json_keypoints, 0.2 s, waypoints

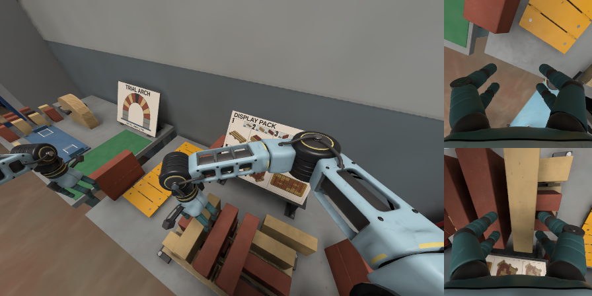R 318 55 290, -9 -14 -99, 56 81 -17, 63, tips 19 -40 131, 19 39 131, -19 39 131, -19 -40 131. L 467 527 233, 0 0 -100, -14 -99 0, 66, tips 19 41 131, 19 -41 131, -19 -41 131, -19 41 131. Base. Camera 135 -2 779, 70 -5 -71, -7 -100 0
{"right": {"points": [328.9, 71.6, 408.5, 294.6, 21.6, 297.0, 340.7, 88.8, 283.3], "thumb": [18.9, -39.8, 131.4], "index": [18.6, 39.0, 131.1], "middle": [-18.6, 39.0, 131.2], "ring": [-18.6, -40.0, 131.2]}, "left": {"points": [466.3, 527.5, 353.3, 460.5, 484.7, 233.4, 472.6, 569.6, 233.2], "thumb": [18.8, 40.8, 130.7], "index": [18.6, -41.2, 131.1], "middle": [-18.6, -41.2, 131.2], "ring": [-18.6, 40.8, 130.7]}, "base": [0.0, 0.0, 0.000]}

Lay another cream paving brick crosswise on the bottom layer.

{"right": {"points": [342.3, 27.6, 421.5, 302.8, -13.9, 308.2, 359.2, 45.5, 297.0], "thumb": [19.0, -39.7, 131.5], "index": [18.6, 40.1, 131.1], "middle": [-18.6, 40.2, 131.1], "ring": [-18.6, -38.6, 131.2]}, "left": {"points": [466.6, 527.3, 353.3, 460.8, 484.7, 233.4, 472.9, 569.5, 233.2], "thumb": [18.7, 41.3, 130.6], "index": [18.6, -40.9, 131.1], "middle": [-18.6, -40.9, 131.2], "ring": [-18.6, 41.3, 130.7]}, "base": [0.1, -0.1, 0.000]}
